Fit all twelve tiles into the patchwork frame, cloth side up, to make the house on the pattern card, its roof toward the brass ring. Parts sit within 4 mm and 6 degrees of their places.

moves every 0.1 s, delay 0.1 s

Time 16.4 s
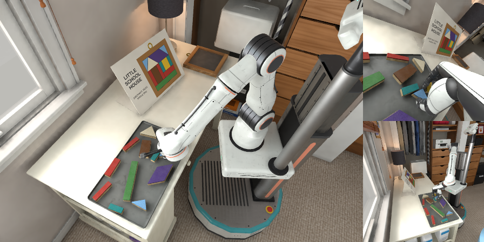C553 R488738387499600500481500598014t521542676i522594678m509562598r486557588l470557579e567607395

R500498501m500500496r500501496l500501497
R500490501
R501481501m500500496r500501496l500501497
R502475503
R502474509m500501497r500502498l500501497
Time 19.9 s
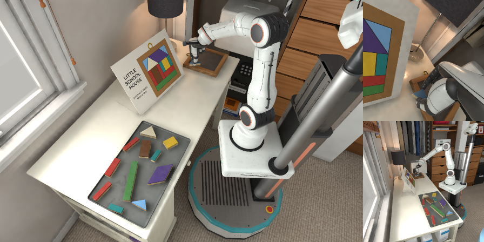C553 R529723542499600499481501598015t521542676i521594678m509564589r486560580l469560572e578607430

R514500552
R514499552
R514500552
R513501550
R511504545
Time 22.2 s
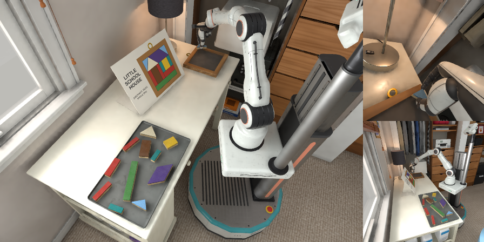C553 R542727588499600501483499599015t521542676i522593678m509564589r486561579l469560572e576624463

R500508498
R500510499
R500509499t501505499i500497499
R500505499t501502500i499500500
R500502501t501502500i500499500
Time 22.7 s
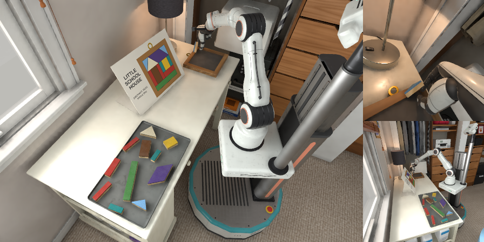C553 R543731588499600500483499599002t521550674i523584676m509564589r486561579l469560572e575625464

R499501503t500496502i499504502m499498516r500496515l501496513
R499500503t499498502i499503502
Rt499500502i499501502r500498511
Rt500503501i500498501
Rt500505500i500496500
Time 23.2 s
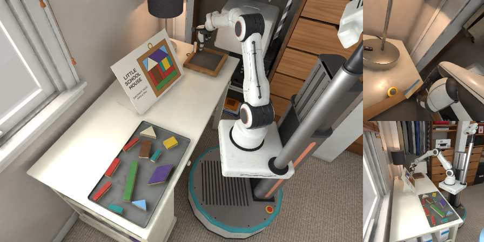C553 R542732589499600500483499599004t521549677i522587678m509562605r486557594l469556584e575626466

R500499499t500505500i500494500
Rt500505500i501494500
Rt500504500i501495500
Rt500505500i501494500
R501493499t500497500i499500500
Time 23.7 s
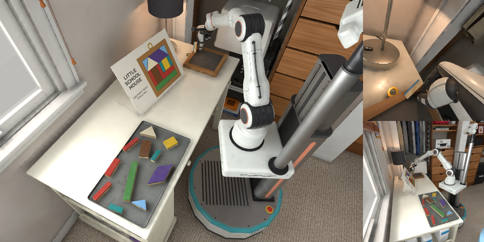C553 R542732589499600501483499599000t522556677i523580679m509562605r486557594l469556585e575626465

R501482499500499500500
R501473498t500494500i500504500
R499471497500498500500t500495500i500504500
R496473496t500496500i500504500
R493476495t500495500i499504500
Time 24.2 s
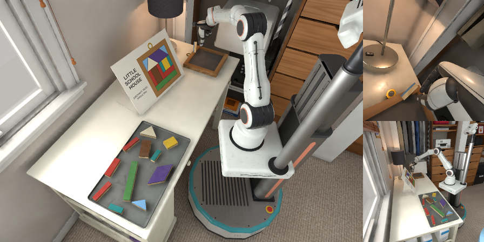C553 R542722588499600501481499598000t521552677i523581679m508562605r486557594l469556585e576623462

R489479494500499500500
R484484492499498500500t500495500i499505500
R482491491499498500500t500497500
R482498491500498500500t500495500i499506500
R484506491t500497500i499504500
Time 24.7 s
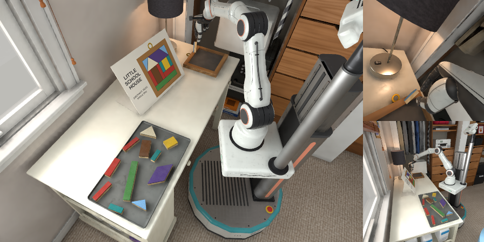C553 R535713585499600500479499598008t521545677i522586678m509562605r486557594l469556585e575621458

R487512492500499500500t500495500i499506500
R491516494500498500500t500497500i499504500
R495516496t500494500i499507500
R498515498500499500500t500497500i500504500
R499514498500499500500t500494500i500507500
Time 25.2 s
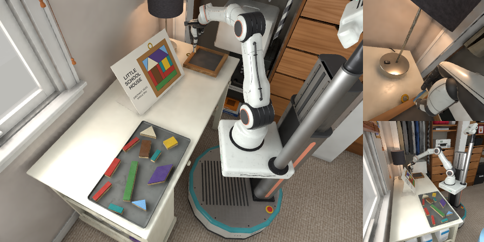C553 R529720582500600500476499597017t521539677i521593678m509562606r486557594l469556585e572621458

R501511498500499500500i501505500m499500500
R504504499
R506500499
R506498499
R506497499
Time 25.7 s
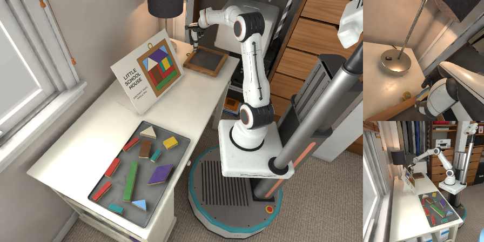C553 R530724582500600500475500597026t521533677i523600678m508562606r486557594l469556585e572622460

R507495499
R509494498i499500500
R510493498
R511494499
R511496499
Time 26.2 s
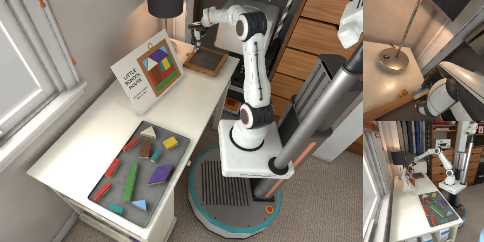C553 R534722581500600500475500597026t521533677i522600678m508562606r486557594l469556585e574621458

R510498499
R510499499
R509498499
R505496499
R503491499
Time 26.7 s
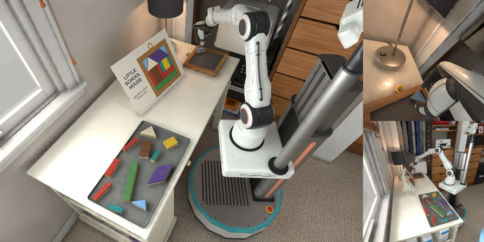C553 R540721581500600500475500597026t521533677i522600678m508562606r486557594l469556585e576620457

R506486498
R508486498
R505492499
hold
hold
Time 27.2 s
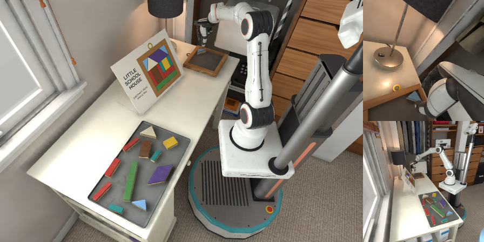C553 R543716581500600500475500597026t521533677i522600678m508562606r486557594l469556585e578618455

hold
R501508502503506501500
R502517504506511501500
R502520504506512501500
R501516504506512501500i501500500
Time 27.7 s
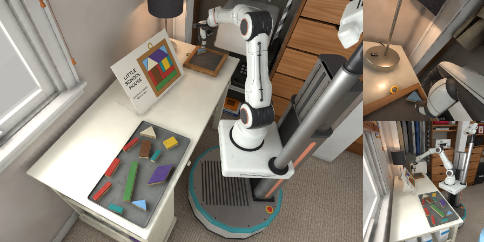C553 R543721583499600505485495599026t521533677i522600678m508562606r486557594l469556585e577618456

R500515503505509500500i501500500
R499515501i500500499
R499515499i499500500
R500512499
R500509500
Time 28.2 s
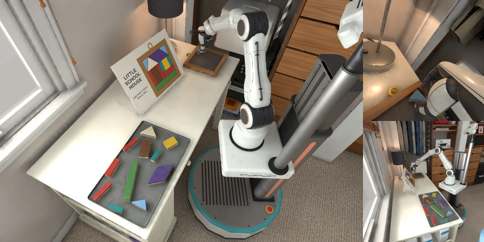C553 R543730584499599510495490599027t521533677i523600678m508562606r486557594l469556585e575620458

R500506500
R499503501
R498500504
R498500506
R499499506
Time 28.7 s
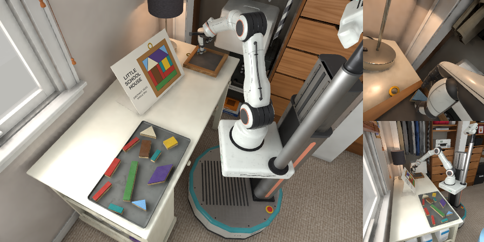C553 R543732586499599510495490599027t521533677i523600678m508562605r486557594l469556585e574622460

R499499506
R499498507
R499499506
R499499504
R500499502
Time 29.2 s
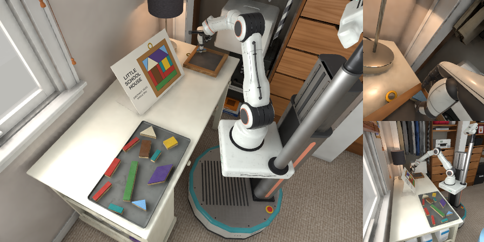C553 R542732590499599510495490599027t521533677i523600678m508562605r486557594l469556585e574624462

Ri499500500m501500500
hold
R500499499
hold
R500496498
R500491496
R500485495
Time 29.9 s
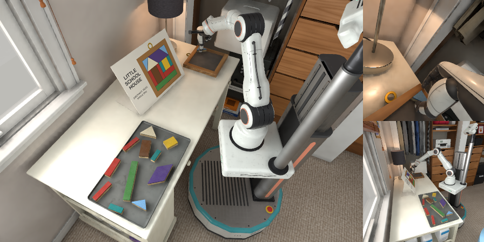C553 R542732590499599510495490599027t521533677i522600678m509562605r486557594l469556585e574624463

R500481496
R498482492t500495500i499504500
R495487482t500490500i499510500
R493492470t500485500i499514500
R491496462499499499500t501488500i500512500
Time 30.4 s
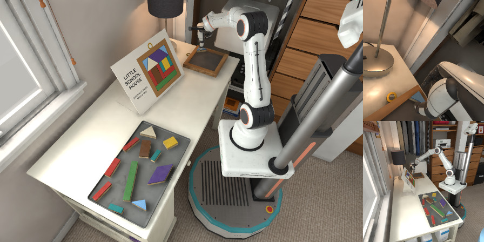C553 R541724585499599511495489599034t521528677i521605678m509562605r486557594l469556585e574619457

R489498455499499498500i500506500
R487499450499499498500
R487499448t500499500
R487500448498499498500
R487501448
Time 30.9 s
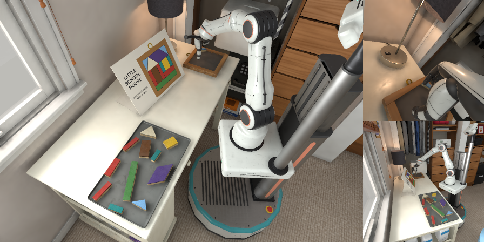C553 R535723561501599511494489599051t522516677i521616678m509562605r486557594l469556585e576610439

R487501448497499498500
R487501448
R487501449498499498500
R487501449498498498500
R487501447
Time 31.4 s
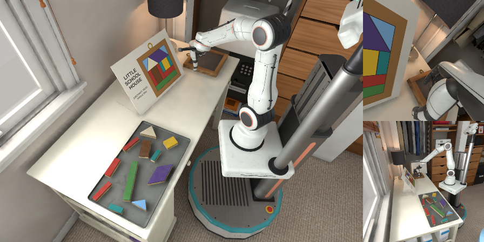C553 R528723533503599510492490599052t521516677i521616678m509562605r486557594l469556585e580605422

R487501447497499499500
R487501448497499498500
R487501449497499498500
R487501447498499498500
R487501447498498498500
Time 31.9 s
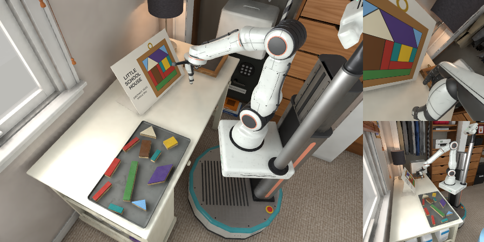C553 R521723505506599509490491599052t521516677i521616678m509562605r486557594l469556585e588604409

R487501448497498498500
R486501449
R486501449497499498500
R487501448
R487501448497499498500
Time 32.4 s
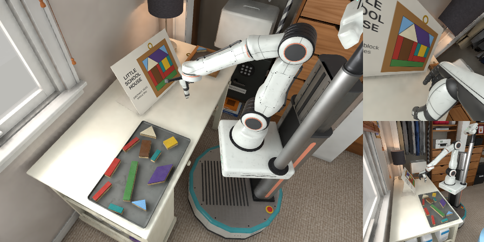C553 R514723477508599509488492599052t521516677i521616678m509562605r486557594l469556585e595604405

R486501448497499498500
R486501449496498498500
R487501449496498498500
R487501449497499498500
R487501449497499498500
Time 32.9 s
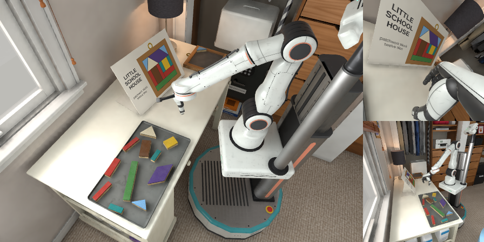C553 R506723448510599508485493599052t521516677i521616678m509562605r486557594l469556585e594604408

R487501448497499498500
R487501449497499498500
R486501448497499498500
R486501448497499498500
R487501449497499498500
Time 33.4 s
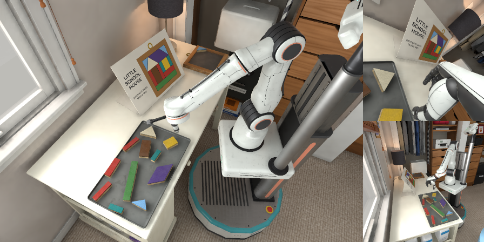C553 R499724420513599508484494598052t521516677i521616678m509562605r486557594l469556585e583604406

R487501449497499498500
R487500449497499498500
R487500447497499498500
R487501448497499498500
R487502449498499498500
